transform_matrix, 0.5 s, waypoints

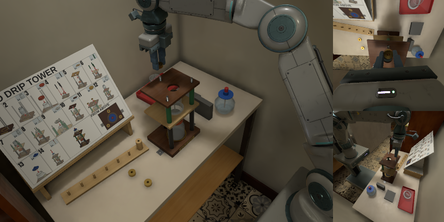R 657 6 337, 0 0 -100, 18 -98 0, 25. Camera 88 473 844, 54 -46 -70, -69 -72 -7
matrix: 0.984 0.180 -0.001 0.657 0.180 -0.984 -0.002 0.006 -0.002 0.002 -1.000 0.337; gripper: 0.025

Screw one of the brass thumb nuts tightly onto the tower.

matrix: 0.982 0.188 -0.001 0.656 0.188 -0.982 -0.002 0.008 -0.002 0.001 -1.000 0.322; gripper: 0.001
